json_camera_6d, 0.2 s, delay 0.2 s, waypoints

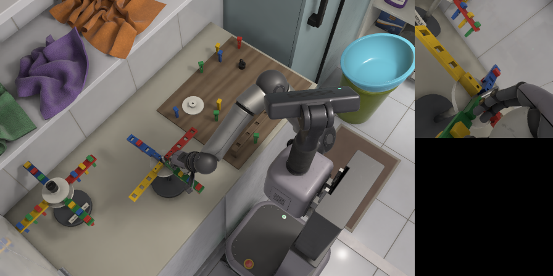R -91 106 1409, 0 43 90, -80 -54 26, 26, tips 12 20 104, 20 58 105, 6 59 105, -8 34 55. Base. Camera 2282, -4 -47 -88
{"arm": {"position": [-0.091, 0.106, 1.409], "rotation": [-0.597, 0.723, -0.348, -0.802, -0.538, 0.258], "gripper": 0.026, "thumb": [0.012, 0.020, 0.104], "index": [0.020, 0.058, 0.105], "middle": [0.006, 0.059, 0.105], "ring": [-0.008, 0.034, 0.055]}, "base": [0.000, 0.000, 0.000]}

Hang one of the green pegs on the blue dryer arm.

{"arm": {"position": [-0.089, 0.072, 1.406], "rotation": [-0.597, 0.723, -0.348, -0.802, -0.538, 0.258], "gripper": 0.026, "thumb": [0.012, 0.020, 0.104], "index": [0.020, 0.058, 0.105], "middle": [0.006, 0.060, 0.105], "ring": [-0.008, 0.034, 0.056]}, "base": [0.000, 0.000, 0.000]}
